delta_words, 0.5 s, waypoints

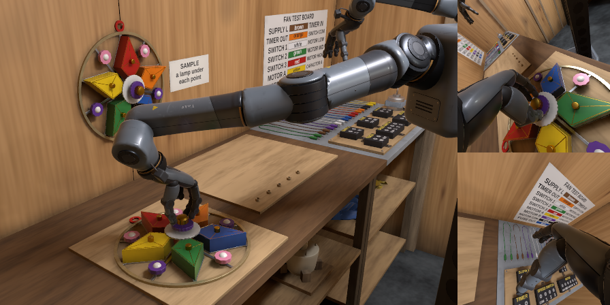R 382 243 1569, 0 100 0, -30 0 95, 96, tips 17 -13 122, 29 106 123, 6 107 125, -18 107 121. L -108 497 884, -1 100 -1, -71 -1 -70, 29, tips 17 -24 123, 26 -70 124, 6 -70 124, -13 -41 61. Base. Camera 586, 0 36 93, 100 0 0

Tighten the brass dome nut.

R right 1 tipaway 0 L right 2 up 1 ccw 62 tipleft 1 open 1t500500500i500500500m500500500r500501505 B500500500
